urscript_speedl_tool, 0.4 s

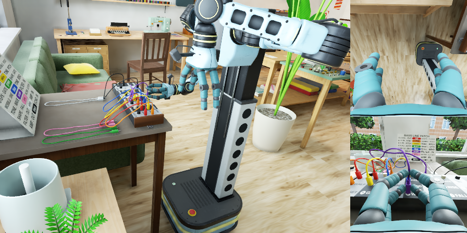R -100 439 1112, -90 -1 -43, -43 -5 90, 0, tips 19 -7 132, 19 10 132, -19 10 131, -19 -12 131. L 81 234 598, 0 100 0, -43 0 90, 112, tips 19 66 131, 19 -66 131, -19 -66 131, -19 66 131. Base. Camera 525, 4 46 89, 100 -8 0

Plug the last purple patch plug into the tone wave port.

speedl(in_tool([0.000, 0.002, 0.004, 0.00, 0.00, 0.00]), a=5) # right
rq_move(255) # right
set_thumb([0.000, -0.028, 0.016]) # right
set_index([0.000, 0.039, 0.026]) # right
set_middle([0.000, 0.037, 0.026]) # right
set_ring([0.000, -0.039, 0.024]) # right
speedl(in_tool([0.000, 0.000, 0.000, 0.00, 0.00, 0.00]), a=5) # left
rq_move(0) # left
set_thumb([0.000, 0.000, 0.000]) # left
set_index([0.000, 0.000, 0.000]) # left
set_middle([0.000, 0.000, 0.000]) # left
set_ring([0.000, 0.000, 0.000]) # left
set_base([0.000, 0.000, 0.000])
